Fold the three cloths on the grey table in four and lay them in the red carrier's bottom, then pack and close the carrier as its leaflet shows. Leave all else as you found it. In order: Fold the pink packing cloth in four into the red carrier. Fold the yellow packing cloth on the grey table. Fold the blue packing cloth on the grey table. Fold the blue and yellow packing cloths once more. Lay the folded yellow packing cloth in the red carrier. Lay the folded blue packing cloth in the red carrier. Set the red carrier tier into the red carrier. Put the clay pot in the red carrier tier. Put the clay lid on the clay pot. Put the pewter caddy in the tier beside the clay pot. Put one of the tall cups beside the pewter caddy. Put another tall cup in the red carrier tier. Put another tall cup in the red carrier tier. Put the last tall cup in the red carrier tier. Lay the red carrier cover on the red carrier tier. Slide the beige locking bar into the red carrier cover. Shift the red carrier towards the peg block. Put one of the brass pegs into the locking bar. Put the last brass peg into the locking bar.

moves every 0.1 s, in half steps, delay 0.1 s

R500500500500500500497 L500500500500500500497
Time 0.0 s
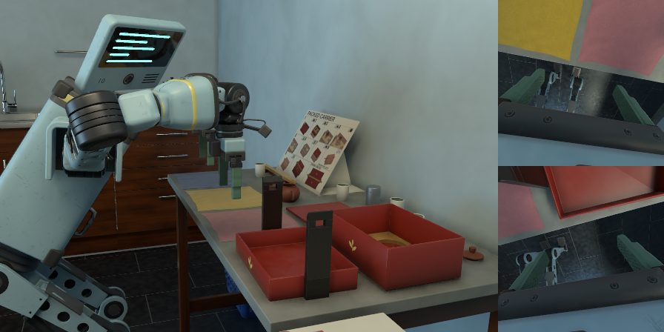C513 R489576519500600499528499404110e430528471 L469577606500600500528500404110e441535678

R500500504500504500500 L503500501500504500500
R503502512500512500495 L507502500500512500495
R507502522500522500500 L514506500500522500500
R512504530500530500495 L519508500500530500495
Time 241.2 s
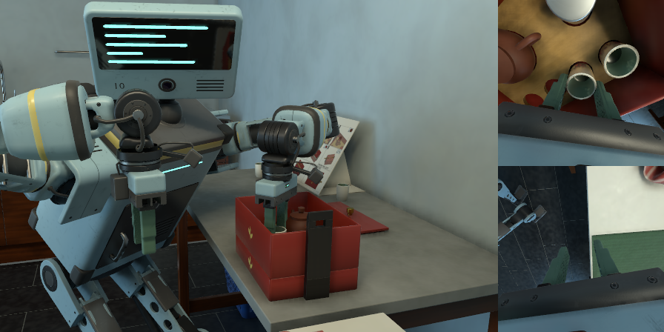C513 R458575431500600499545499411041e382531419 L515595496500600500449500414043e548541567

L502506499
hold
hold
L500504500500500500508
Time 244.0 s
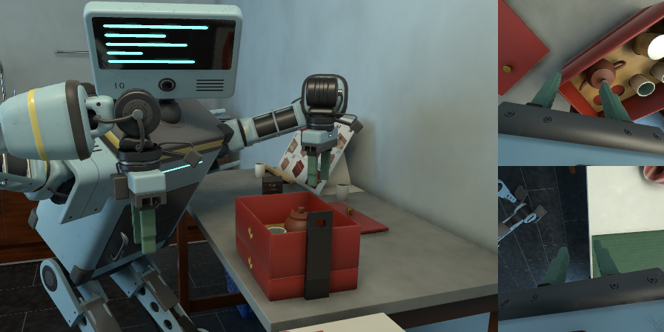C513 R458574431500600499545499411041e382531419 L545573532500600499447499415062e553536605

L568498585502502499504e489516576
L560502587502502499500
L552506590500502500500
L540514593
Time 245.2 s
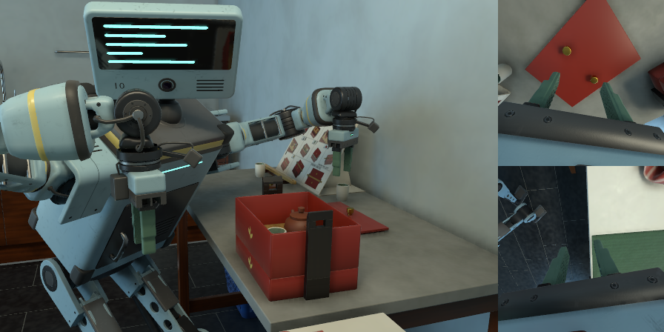C513 R458575431500600499545499411041e382531419 L572583596500600499442499419066e533555657

L523522597
L522524598503502501500
L522524598502502499500
Re500500500 L523524597500504500500e460520530
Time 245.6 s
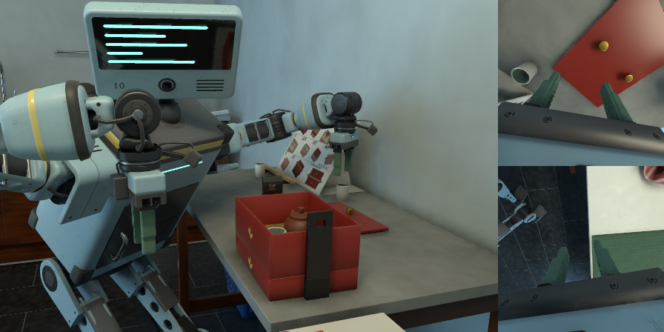C513 R458575431500600499545499411041e382531419 L576588614500600500440500420066e525558664

L523522597
L523522597500502500500
L522522595502502499500
L517520579
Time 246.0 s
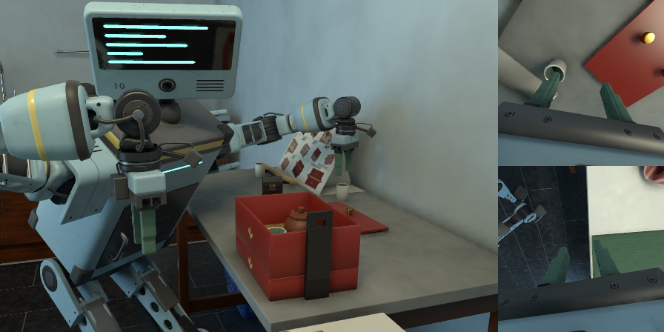C513 R458575431500600499545499411041e382531419 L581593635500600499439499421066e517562670

L511514555
L507506529
hold
hold
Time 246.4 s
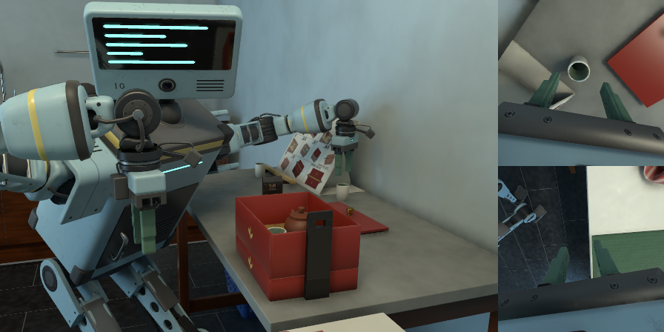C513 R458574431500600499545499411041e382531419 L583595646500600500438500421066e514562672

hold
L500500500500502500500
L500502500
L500510500
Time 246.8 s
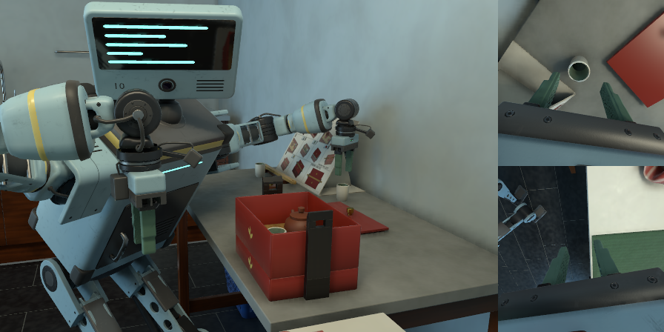C513 R458575431500600499545499411041e382531419 L583595646500600500438500422066e514562672

L500520500500500500497
L501530502
L501540502
L499544503
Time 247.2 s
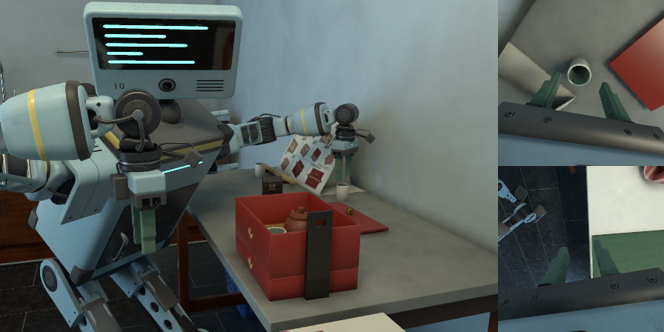C513 R458575431500600499545499411041e382531419 L584600646500600500438500422063e513563672

Re500500500 L500542504e492510503
L499536503
L501526502
hold
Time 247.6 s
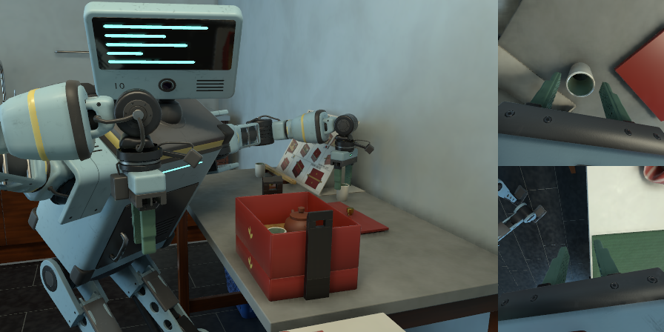C513 R458574431500600499545499411041e382531419 L584608646500600500437500422063e512564673

L500504500
L500500500
hold
L500500500500500500497
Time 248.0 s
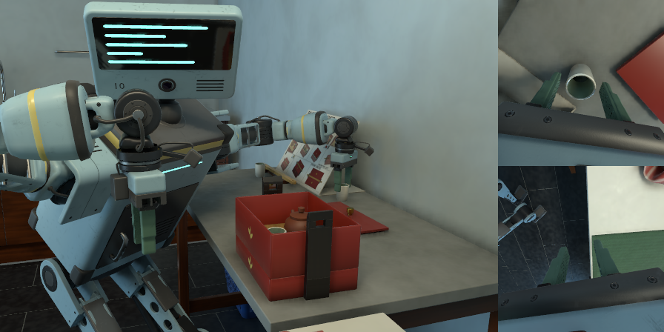C513 R458575431500600499545499411041e382531419 L584609646500600500437500422063e511564673

hold
hold
hold
hold
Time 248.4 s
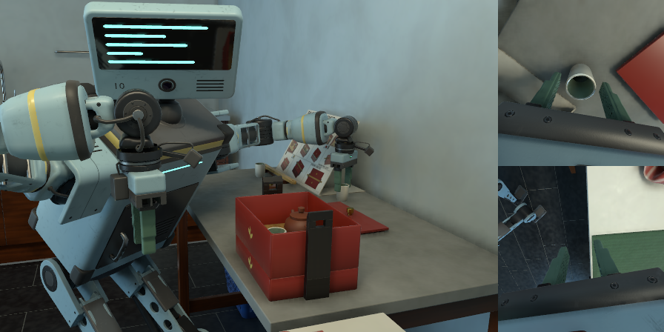C513 R458575431500600499545499411041e382531419 L584610646500600500438500422062e511564673

L500500500500500500497
hold
L500500500500500500497
hold
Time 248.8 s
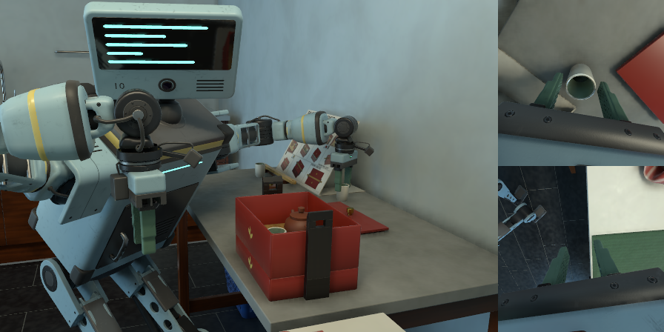C513 R458575431500600499545499411041e382531419 L584610646500600500437500422054e511564673

L500500500500500500497
hold
L500500500500500500497
hold
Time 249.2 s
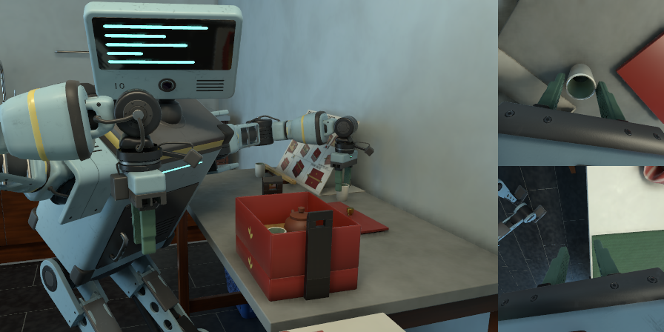C513 R458575431500600499545499411041e382531419 L584610646500600500438500422048e511564673

L500500500500500500497
hold
L500500500500500500497
hold
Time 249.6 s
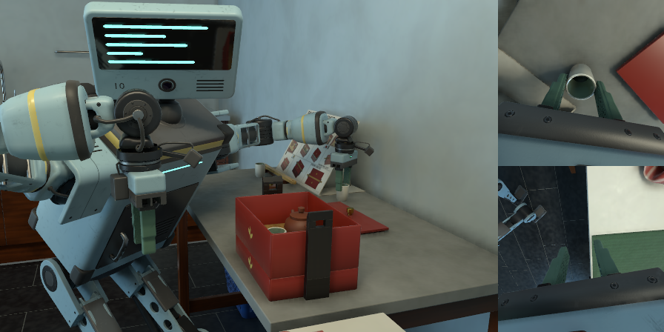C513 R458575431500600499545499411041e382531419 L584610646500600500438500422043e511564673

L500500500500500500497
hold
L500500500500500500497
hold
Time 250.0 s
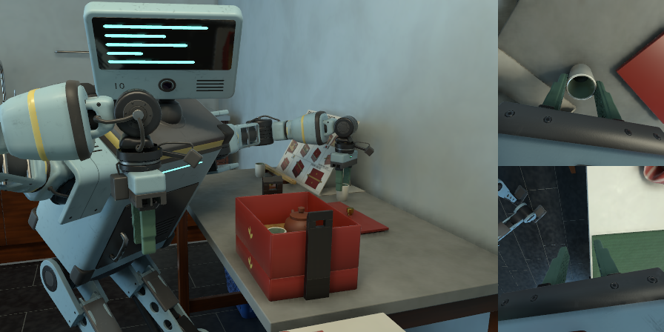C513 R458575431500600499545499411041e382531419 L584610646500600500438500422043e511564673

hold
L500500500500500500497
hold
hold
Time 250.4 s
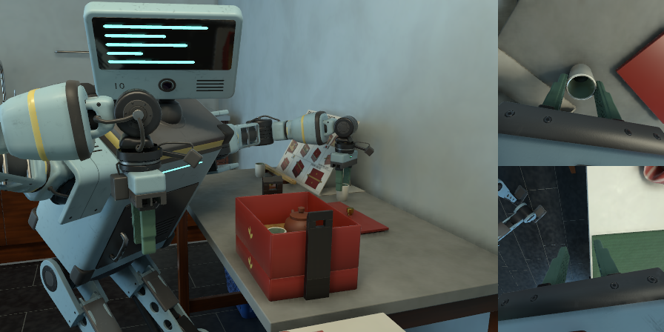C513 R458575431500600499545499411041e382531419 L584610646500600500438500422043e511564673

L500488496
L497474492
L497460488
L495452482
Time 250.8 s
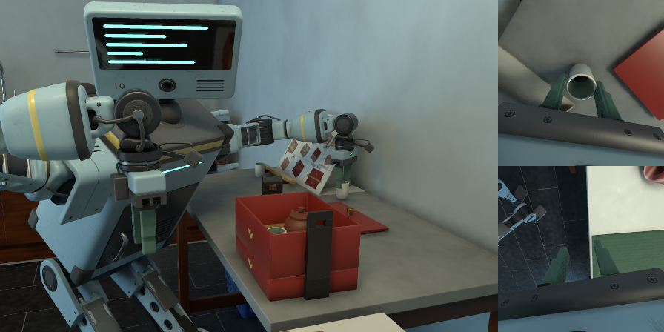C513 R458575431500600499545499411041e382531419 L583606645500600500438500422043e512564673

L492450469
L489452457500498500500
L486458440
L482462426500498500500
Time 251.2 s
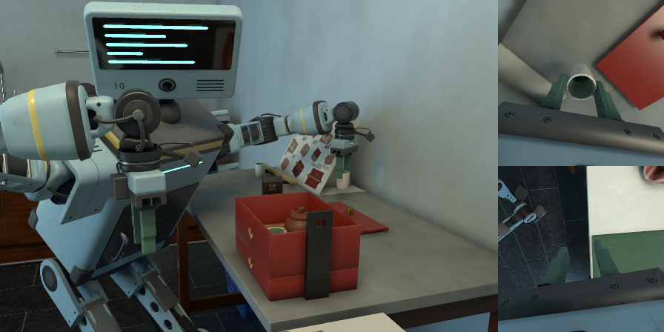C513 R458574431500600499545499411041e382531419 L581594636500600500438500421043e515562671

L479464414500496500500
L479466407
L479466407501498502500
L479466407499498503500
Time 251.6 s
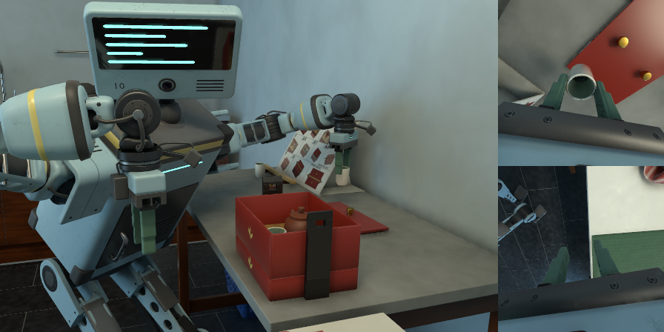C513 R458575431500600499545499411041e382531419 L577588619500600500440501420043e521560668

L479466407498496501500
L479468407
L479468407500498500500e544472453
L478466405500498500500e545464448
